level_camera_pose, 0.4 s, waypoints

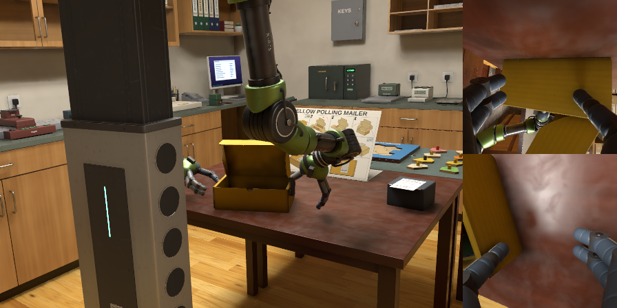R 223 448 1348, -17 93 31, 86 30 -41, 77, tips 0 -47 146, 12 48 147, -12 48 147. L -92 444 1505, 71 47 -52, 59 0 81, 80, tips 0 49 145, 12 -48 147, -12 -48 147. Base. Camera 501, -1 21 98, 100 4 0
R556612587483593531586530459077t500500500i500500500m500500500 L477611626571547448559500581080t500500500i500500500m500500500 B500500500

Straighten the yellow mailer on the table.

R549612575486593533581530450084t500493499 L485611631566547441566500575081
